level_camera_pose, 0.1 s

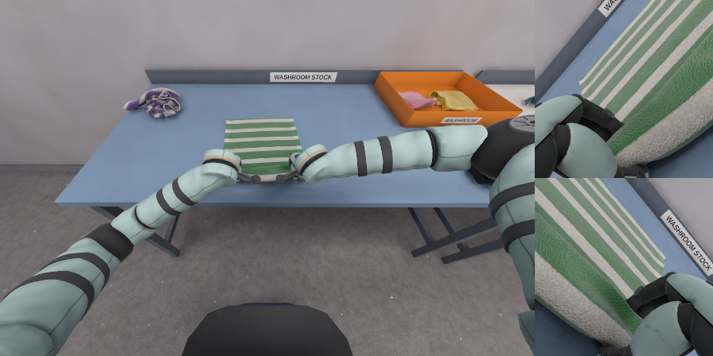R 87 464 371, 0 100 8, -7 -8 99, 27, tips 13 19 104, 17 59 105, 3 59 105. L -97 463 361, 0 100 9, 6 9 -99, 22, tips 13 -23 104, 18 -57 105, 3 -57 105. Base. Head 0 40. Camera 1280, 0 80 60, 100 0 0
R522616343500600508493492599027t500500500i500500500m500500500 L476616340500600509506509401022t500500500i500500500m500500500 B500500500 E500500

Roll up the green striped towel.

R522616342500599510493490599000t502525492i500483495m500491497 L476616340500600509506509401000t502480493i500513496m500508498
